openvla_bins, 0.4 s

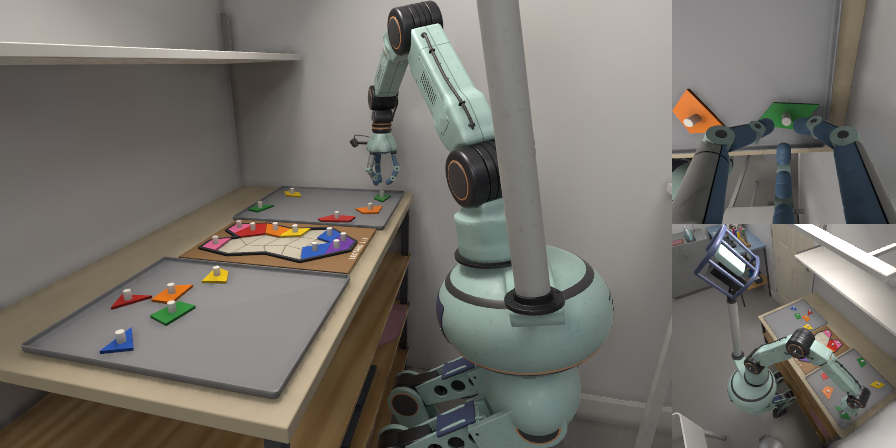R 144 -139 1434, 3 95 32, 77 -23 59, 27, tips 0 -22 146, 18 10 146, -19 11 146. Base. Camera 404, -4 -94 -33

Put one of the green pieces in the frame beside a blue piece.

129 127 131 128 128 128 48 128 128 128 128 128 128 128 128 128 128 128 128
